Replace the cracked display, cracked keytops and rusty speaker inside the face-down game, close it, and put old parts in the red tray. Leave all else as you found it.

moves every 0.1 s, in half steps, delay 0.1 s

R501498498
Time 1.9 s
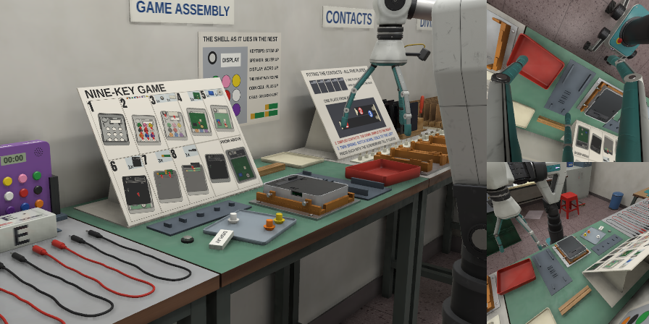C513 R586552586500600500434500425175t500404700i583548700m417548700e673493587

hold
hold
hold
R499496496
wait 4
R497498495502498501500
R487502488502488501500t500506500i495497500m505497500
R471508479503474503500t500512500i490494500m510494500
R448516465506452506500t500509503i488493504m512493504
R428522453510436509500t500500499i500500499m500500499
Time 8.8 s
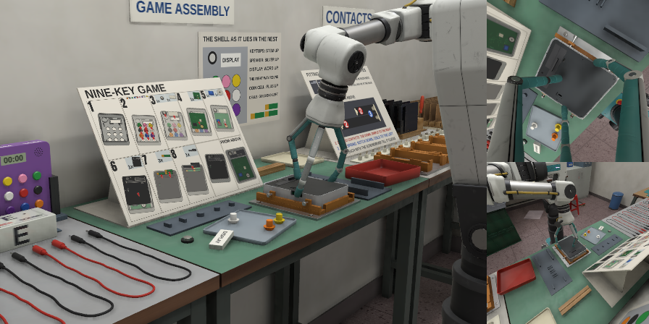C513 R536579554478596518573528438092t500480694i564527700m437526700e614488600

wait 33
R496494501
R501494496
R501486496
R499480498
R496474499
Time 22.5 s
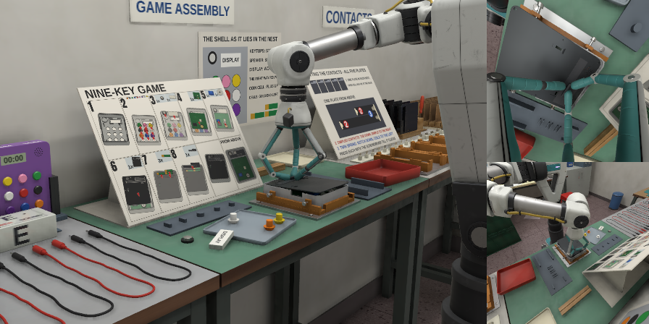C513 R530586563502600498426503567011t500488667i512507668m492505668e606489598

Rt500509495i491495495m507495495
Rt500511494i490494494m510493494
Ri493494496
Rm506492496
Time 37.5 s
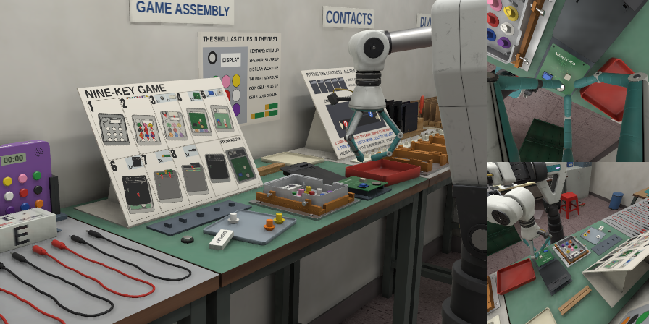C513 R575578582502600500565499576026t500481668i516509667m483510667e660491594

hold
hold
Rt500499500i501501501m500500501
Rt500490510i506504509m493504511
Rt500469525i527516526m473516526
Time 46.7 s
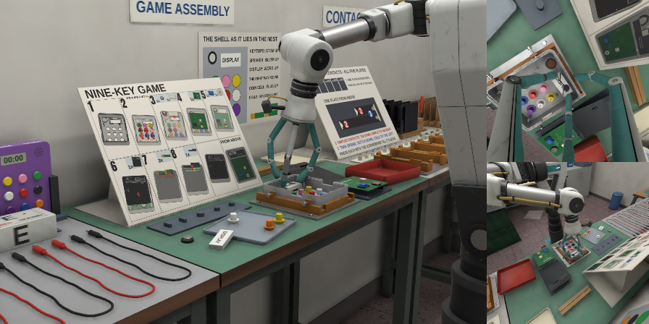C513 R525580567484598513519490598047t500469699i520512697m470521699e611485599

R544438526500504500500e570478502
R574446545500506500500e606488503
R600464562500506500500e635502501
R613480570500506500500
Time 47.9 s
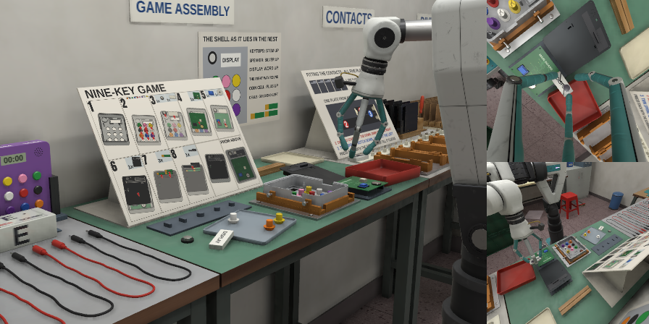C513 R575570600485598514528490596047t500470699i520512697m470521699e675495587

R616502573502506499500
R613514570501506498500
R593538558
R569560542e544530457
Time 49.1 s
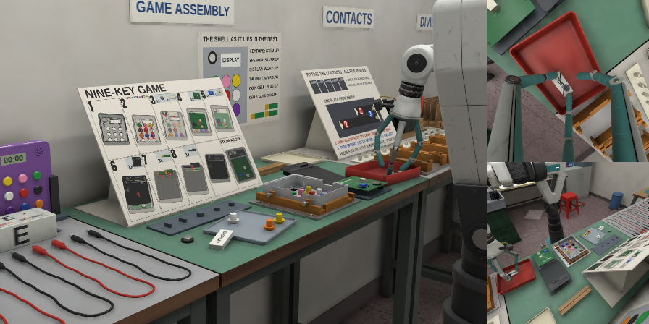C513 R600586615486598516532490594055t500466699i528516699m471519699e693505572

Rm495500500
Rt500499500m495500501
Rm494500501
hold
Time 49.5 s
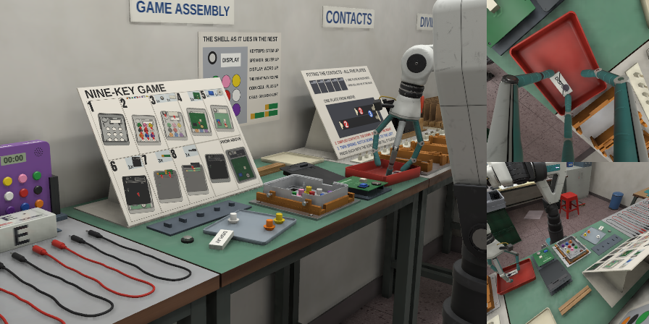C513 R599586615486598516532490594064t500461700i533519700m467519699e693505572

hold
Rm501500500
R499492498
R499482498m502500500
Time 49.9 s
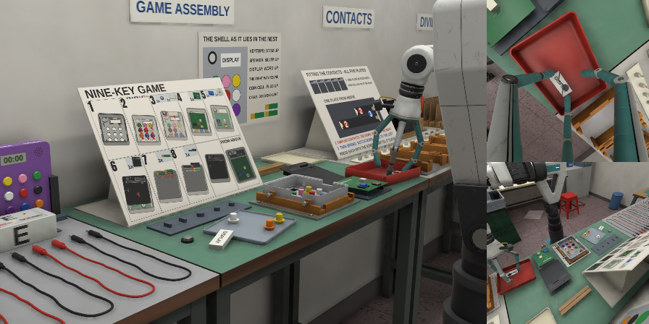C513 R600586615486598515532490594065t500461699i533519700m465519700e693505572

R497464495500504500500t500495500i505503500m497502500
R494446492498514499500
R482432478496528501500
R465424456494546500500
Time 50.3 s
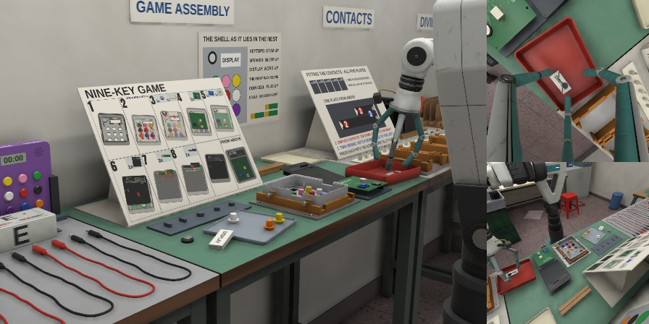C513 R599580615486598516536490593073t500457699i537521700m463521700e693505572

R444434431492558500500
R425454408492564500500
R413478394492566500500
R409490387492566500500
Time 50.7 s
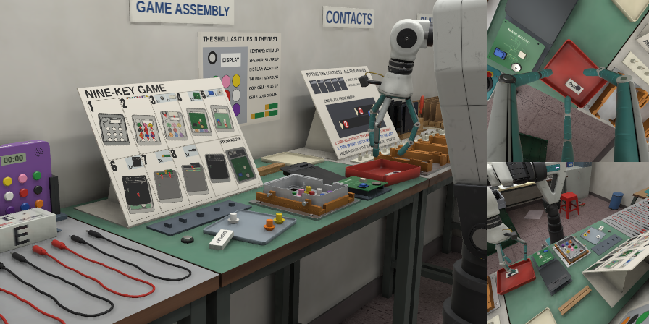C513 R588570601492599515567494574074t500457699i537522700m462521700e682498582

R408496384494566500500e383446569
R408498384494566500500e369440567
R408498384496566499500
R407498386496566499500
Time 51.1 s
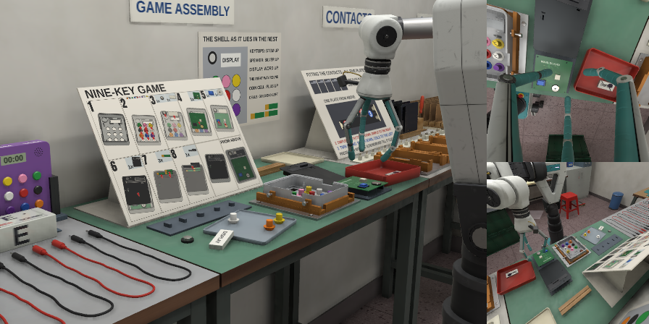C513 R574570585497599514588496548074t500457699i537522700m462521700e666491591

R407498386496566499500
R408498384498566501500e332458524
R408498384498564499500
R409498387500564500500
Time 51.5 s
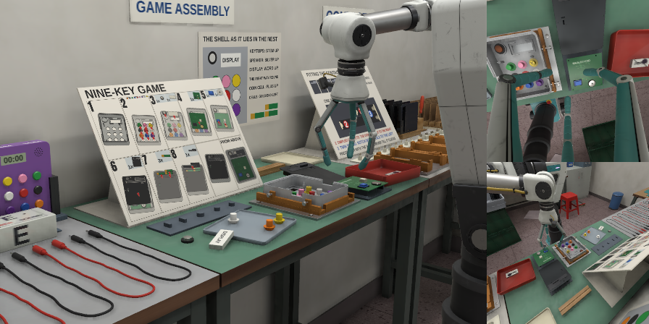C513 R557570564503599513600496508074t500457699i537522700m462521700e629480599

R407498386501564498500
R407498386502566501500
R408498384502566499500e336484456
R409498385504566499500
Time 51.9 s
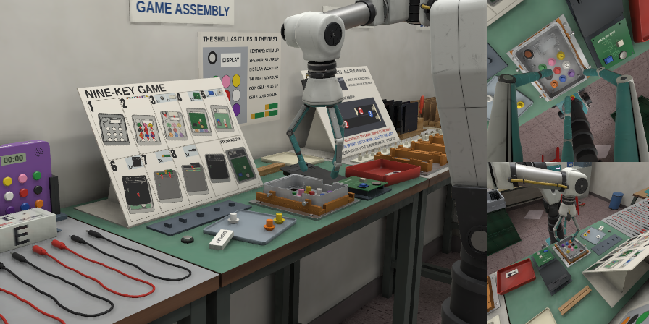C513 R542570545509599511595494470074t500457699i537522700m462521700e598477595

R408496384504564499500
R408498384506564500500
R407500386506564500500
R409500387507564498500
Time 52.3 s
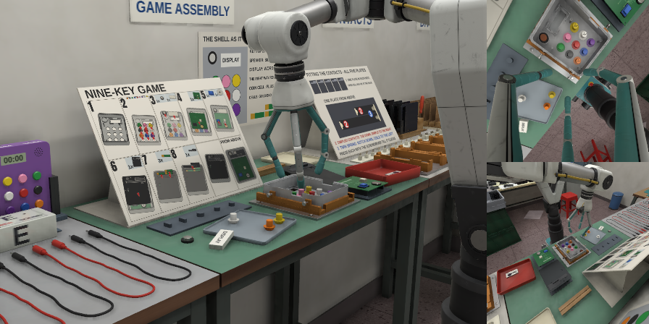C513 R526570526515598510578495437074t500457699i537522700m462521700e573475582

R409498387509564498500
R407498386509564498500e393500399
R408498384511564499500e399506392
R407500386511564499500e405510386
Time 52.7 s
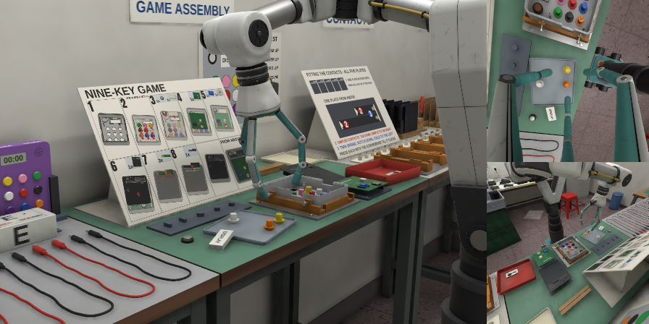C513 R513570510520598509553497415074t500457699i537522700m462521700e557476570

R414508390511560499500
R423520403509550498500
R440528423506536500500
R461532449
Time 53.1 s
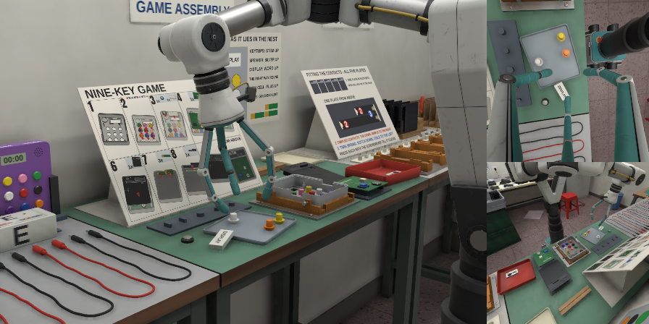C513 R498573491525597508521503402074t500457699i537522700m462521700e540480547

R479526473
hold
R497504497
hold
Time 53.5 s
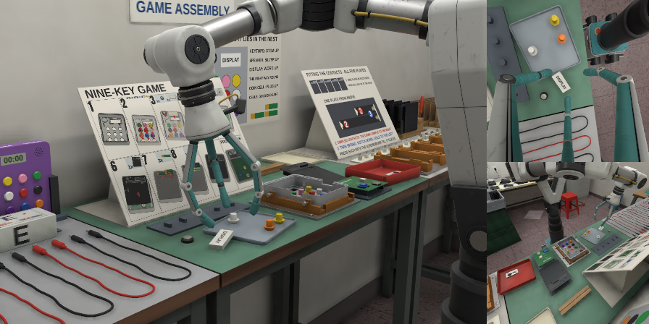C513 R495576488525597508517503402074t500457699i537522700m462521700e538482544

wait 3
R502498499
hold
hold
R503514497499500498500
R504530493
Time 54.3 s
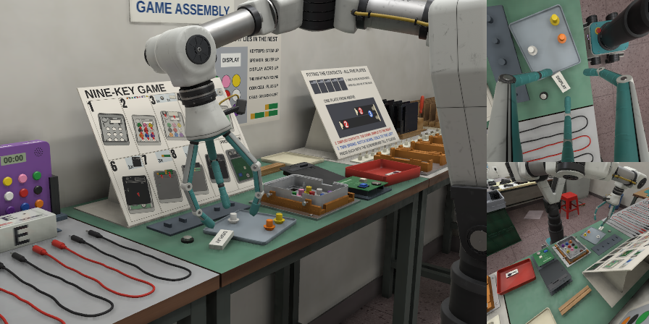C513 R495576488524597507518503402074t500457699i537522700m462521700e538482544

R505542491497502495500
R504544493
R503538497
R502530499498500499500
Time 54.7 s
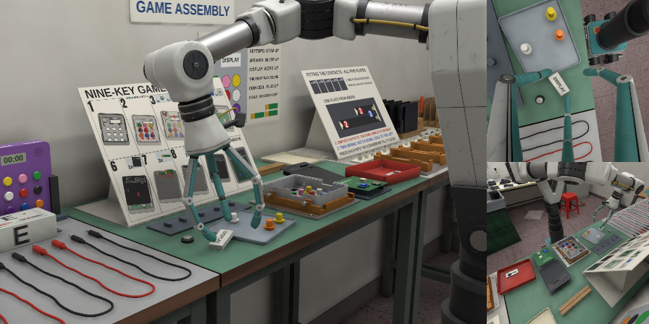C513 R496584487527596506517501401074t500457699i537522700m462521700e537488543

R502518501
hold
hold
Rt500503500i498499500m503499500
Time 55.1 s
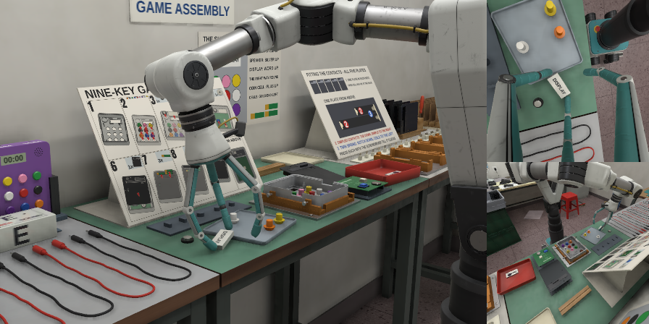C513 R496586487527596505517501401074t500457699i537522700m462521700e537489543

R501498498t500508500i493496500m508496500
R498498499t500512500i490494500m511494500
R496498499t500506500i490494500m505497500
R496498499t500502499i498499499m504495498
R496498499t500505498i497498498m508491497
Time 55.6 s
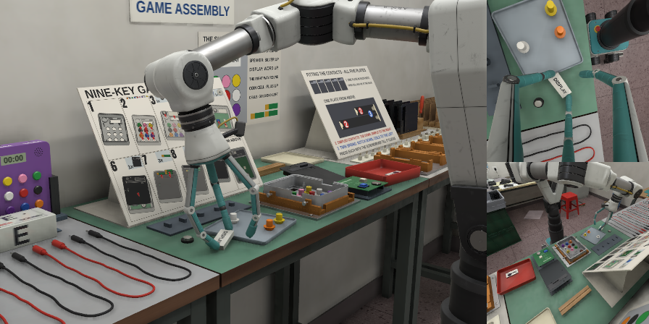C513 R496586487527596505517501401059t500463700i528516700m468521701e537489543

R496498501
R496498501t500510499i495497499m509491498
R496500501m508493499
hold
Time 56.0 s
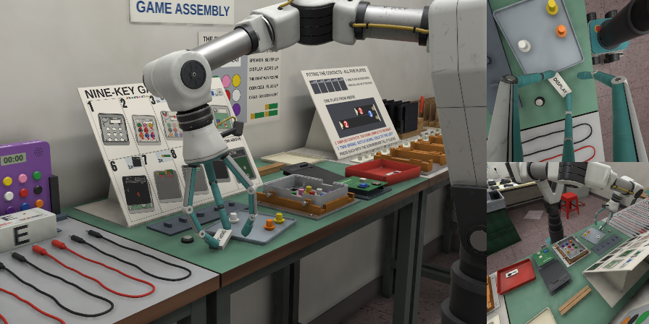C513 R495586487527596505517501401052t500465699i524513698m471520699e536489543

hold
hold
R500494500
R502484501500498500500
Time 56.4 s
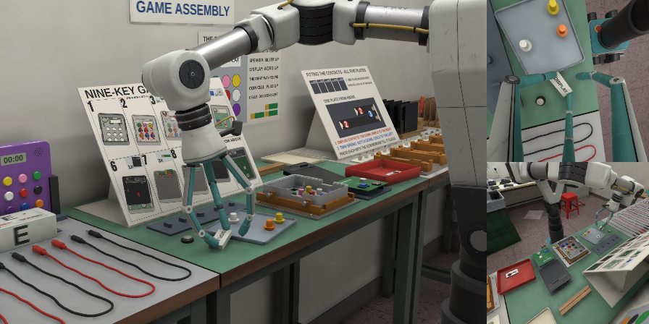C513 R494586487527596506517501401049t500467699i522513698m472520699e536489543

R502472501499494502500
R504460501498484501500
R506444506493464504500
R510430516489442503500
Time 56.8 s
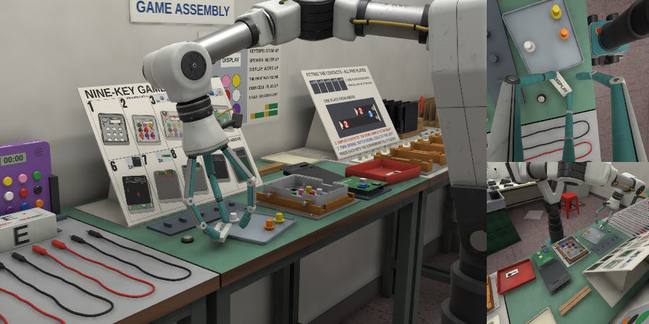C513 R495580488525597506525500403049t500467699i522513698m473520699e537486544

R516430530486428504500
R522440544486422504500
R528460559487420502500
R532474568489418503500
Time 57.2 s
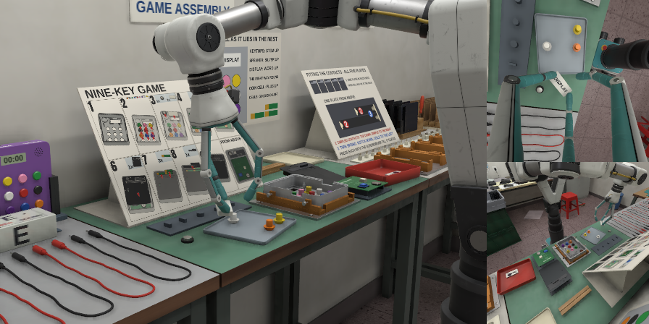C513 R497570495520598508563494423049t500467699i522513698m473520699e543480552

R533486577491418502500
R536494582493418502500
R537498584494418500500
R539498585494418500500
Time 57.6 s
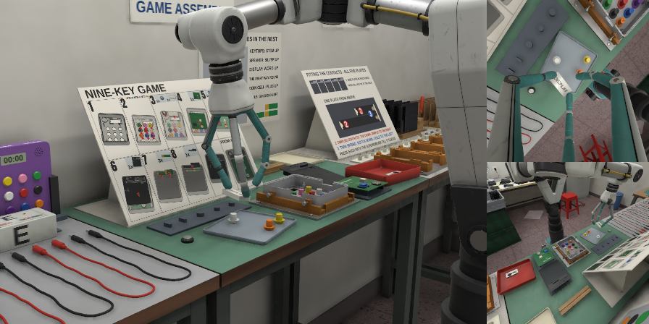C513 R503569509513598511592492461049t500467699i522513698m473520699e552479565

R539498585496418501500e568496571
R539498585498418499500e575494571
R539498585498418499500e575496564
R537498584501418498500
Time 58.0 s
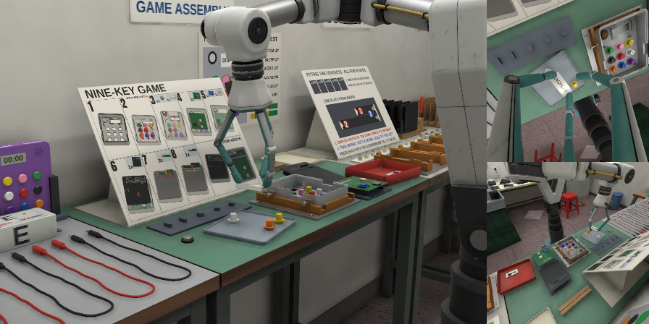C513 R508569522508599513600492502049t500467699i522513698m473520699e561478574

R537498586501418498500
R537498586503418497500
R539498585503418497500
R539498585505418497500
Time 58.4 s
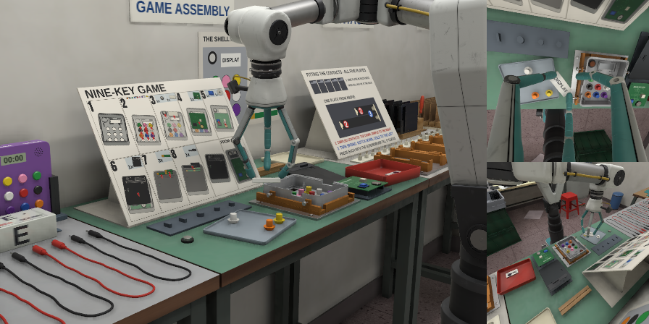C513 R514569537502599516587491548049t500467699i522513698m473520699e574478584

R539496585506418495500
R537498584507418496500e594500541
R536500582510418495500e591502536
R533504577510420495500e587506531
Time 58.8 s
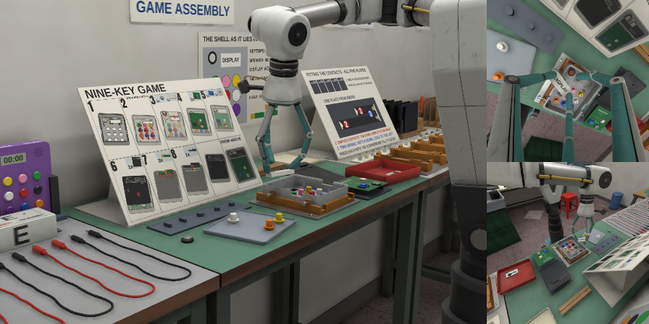C513 R520569554494598518551487585049t500467699i522513698m473520699e593478593

R531514570510434495500e583512529
R527524563507450496500e572518524
R521532548505470497500e553520518
R515530532e533516510
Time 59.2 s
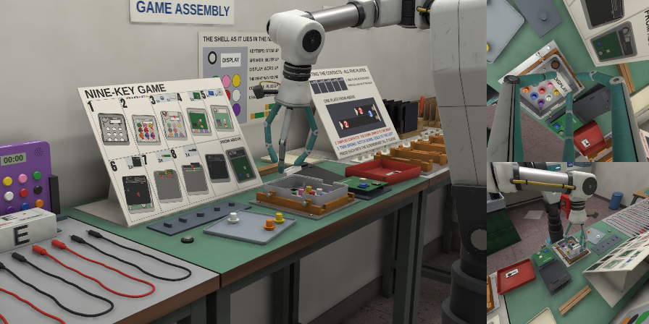C513 R525572564491598520522482596049t500467699i522513698m473520699e603480596

R508520515e517510505
Re508508502
hold
hold
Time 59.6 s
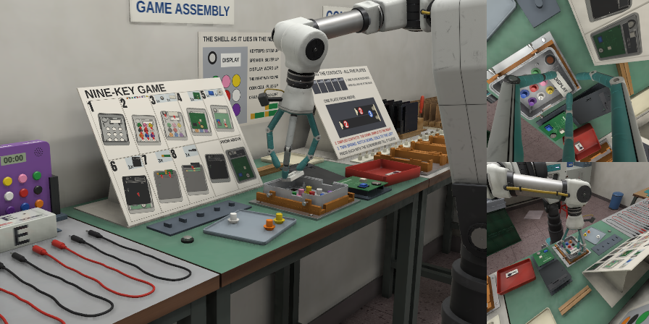C513 R526575567490597520518482597049t500467699i522513698m473520699e606482597

hold
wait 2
R499498498
R497498495
hold
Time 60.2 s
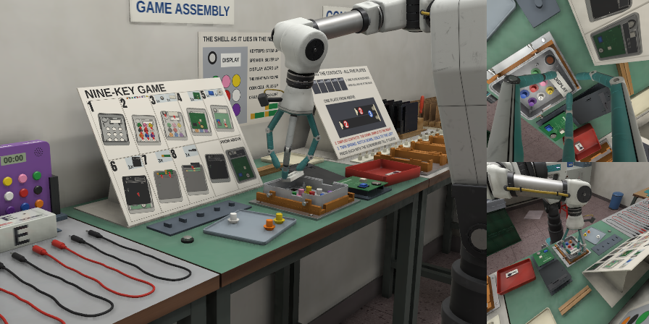C513 R526575567490597520518482597049t500467699i522513698m473520699e606482598

hold
hold
hold
R500510500499508502500
R501522502499514504500
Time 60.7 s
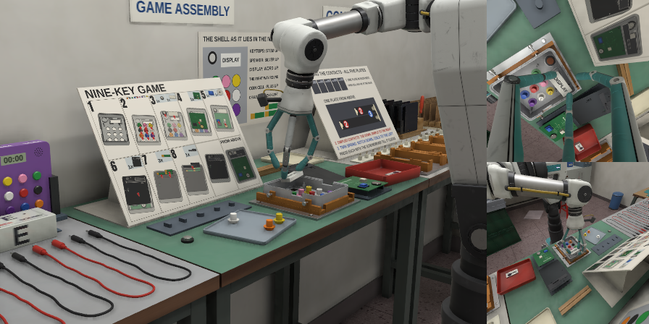C513 R526575567490597520519482597049t500467699i522513698m473520699e606482598

R501530502499514504500
R500528500
R499520496
R498512493
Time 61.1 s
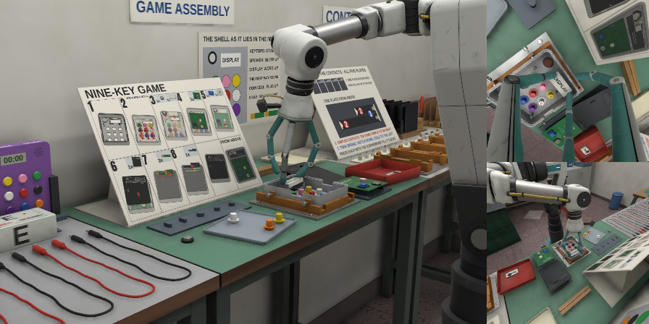C513 R526580568490597520525483595049t500467699i522513698m473520699e606485598

R499506496497500503500
R500502500491500508500
R501502502491500510500
R499500504491500508500
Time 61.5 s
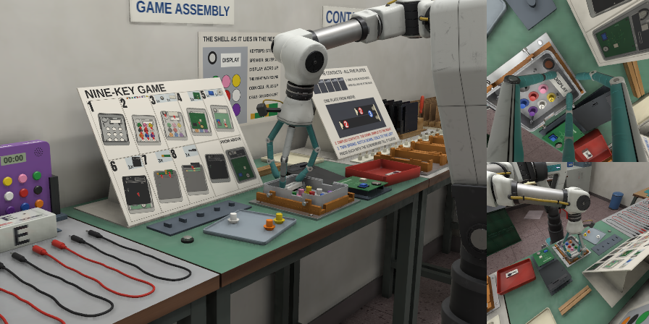C513 R525581567488598519526485595049t500467699i522513698m473520699e607486598

R497500503494500505500
R494500505495500503500
R497502503
R498504501
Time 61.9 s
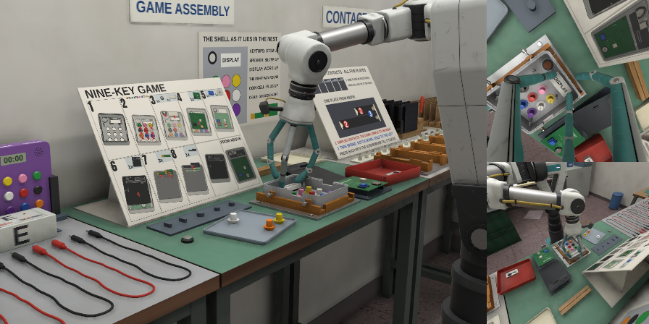C513 R525582568485598514526490596049t500467699i522513698m472520699e611488599

R499506498
R501504496
R501504496
hold
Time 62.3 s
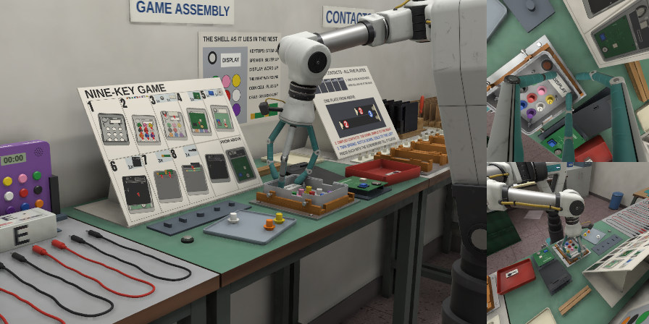C513 R525583568485598514526491596049t500467699i522513698m472519699e611488599

hold
R501502496t500504499m506493498
Rt500501500i504503501m502496499
R501500496t500497501i509505502m497498500
R501498496t500496501i509505502m496499501
Rt500495501m495499501
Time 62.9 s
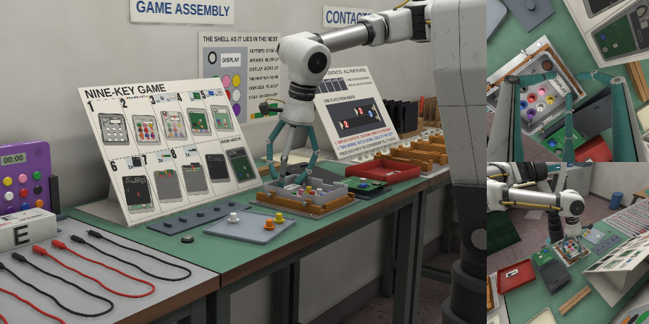C513 R525583568485598514526490596055t500466699i529516699m472519699e611488599

R501494496t500496500m495499500
R503486497t500499500m494499500
R503478497499504502500
R501474498495522503500t500501500m499500500
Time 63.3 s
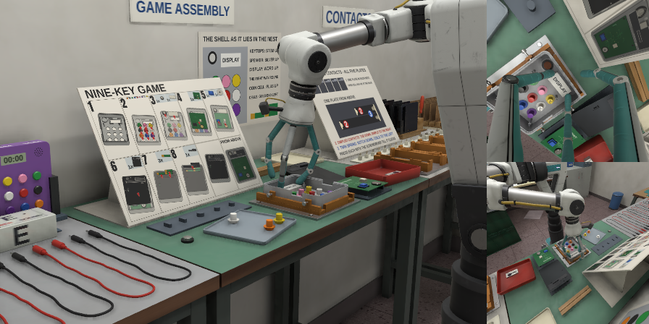C513 R525582568485598514526491596063t500462700i532518700m466518699e612488599

R501476498491544503500t500503500i497498500m503500500e506490500
R501478498487562502500t500509500i492496500m508497500
R501478496487572502500t500513500i489494500m511495500
R503478497487576502500t500513500i489494500m510494500
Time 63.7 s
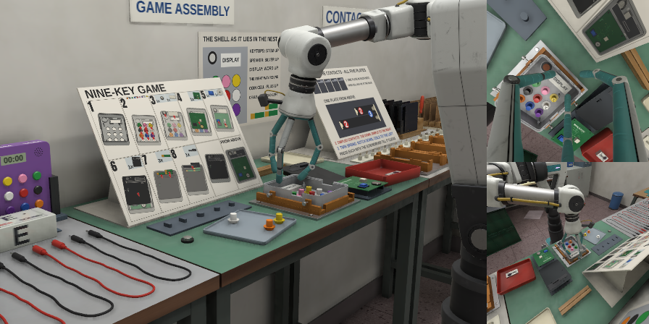C513 R525578568486598512545495589055t500466700i528516700m469518700e612486599

R503478497486578504500t500513500i489493500m510494500
R503480497487578502500t500506500i495497500m510494500
R504480495487578502500t500506500i495497500m504498500
R504480495487578500500m505498500e502496501
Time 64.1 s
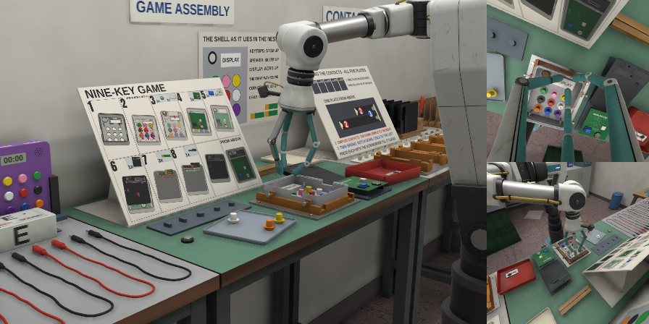C513 R526575568489599510579503561023t500483700i515509700m483510700e612486599

R506482495487578500500t500505498i494497498m504498498e504492499
R506484495489578501500t500500499i499500500m502498500
R506484494490578499500t500499500
R509486492490578499500
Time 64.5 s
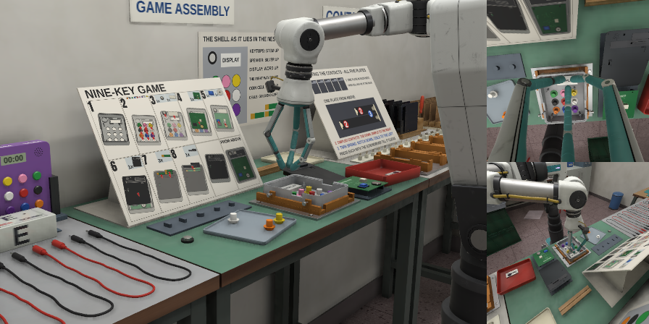C513 R527572567493600506599506514015t500486699i511507699m487507699e612485599

R511488493490578497500i501500500
R512490493492580498500
R512490493492580498500e504496499
R513492491493580496500
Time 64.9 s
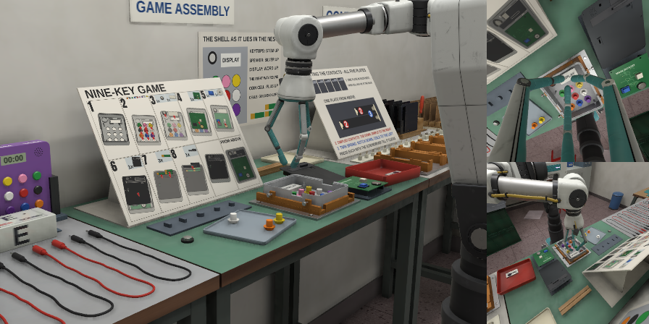C513 R529571566496600504597505475016t500485699i512507700m487507700e612485599

R513494491493578496500
R513496491495578496500
R516496490495578494500
R516498490495578494500
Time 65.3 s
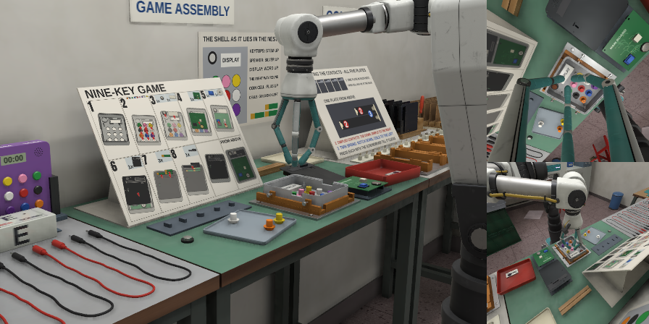C513 R531570565499600501575502434016t500485699i512507700m487507700e613484599

R516500490496580493500e504494499
R515502492496580493500
R513502491496578493500
R517506491498572493500
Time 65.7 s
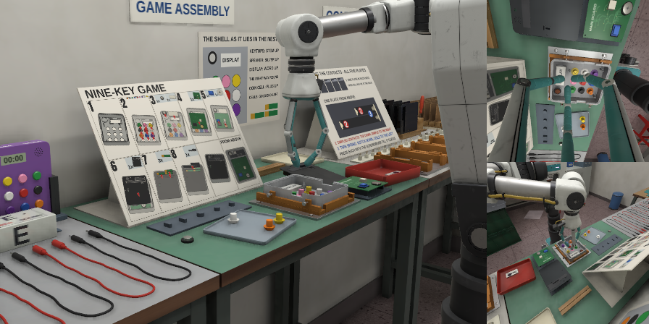C513 R534570564503600498533497405016t500485699i512507700m487507700e613483599

R521512487498562493500
R521516487499540496500
R519520487
R513514491
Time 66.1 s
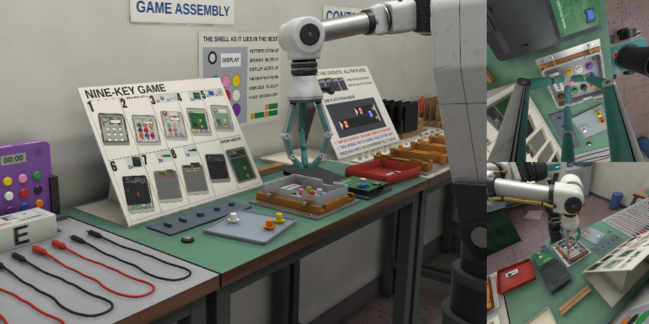C513 R537572562505600495500495400016t500485699i512507700m487507700e615485599

hold
hold
hold
hold
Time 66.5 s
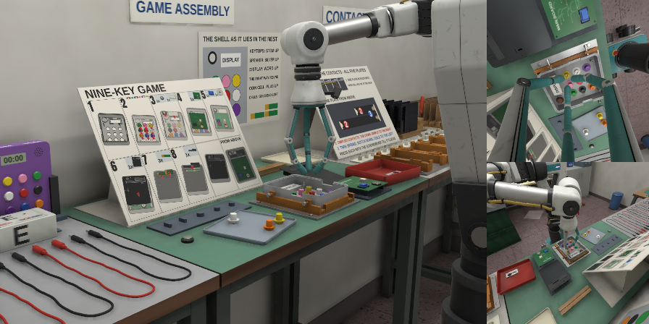C513 R539574562505600495499495400016t500485699i512507700m487507700e615485599

R499514498
R499528498
R499540498
R499542498
R501538498500502500500
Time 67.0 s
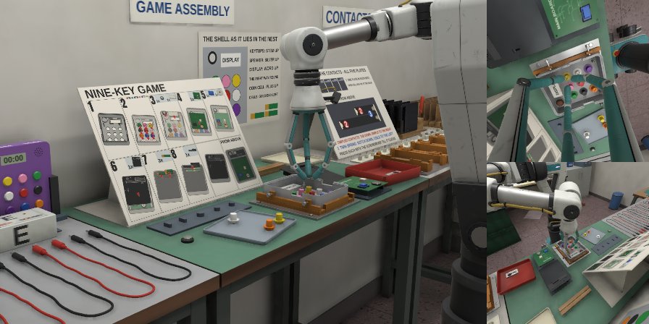C513 R539578562505600495499495400016t500485699i512507700m487507700e615487599

R501532498
hold
hold
R501500496
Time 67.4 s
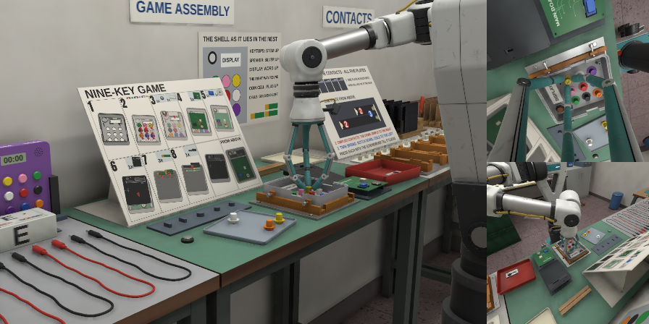C513 R538584562505600495499495400016t500485699i512507699m487507700e614490600

R501500496
Ri501501500
hold
Rt500504500i496498500m505498500
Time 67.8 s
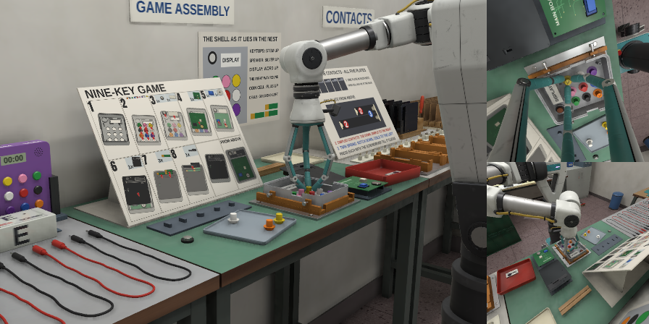C513 R539584562505600495499495400016t500485699i512507699m487507700e614490600

Ri496498500
Rt500504500i496498500m505498500
Rt500501500i498499499m502499499
Rt500505498i493496497m507495497
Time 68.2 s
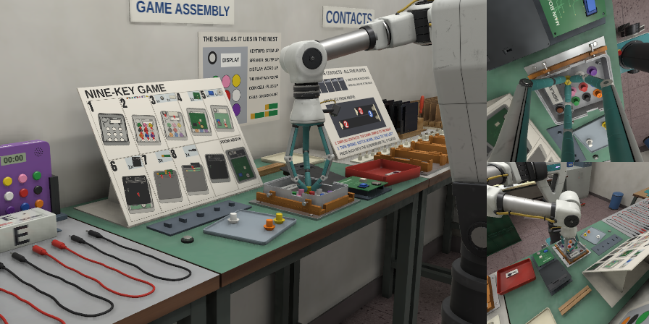C513 R539584562505600495499495400010t500489700i510506700m490506700e614490600

Rt500507497i491495496m509494496
hold
Rm509495496
Rt500505498
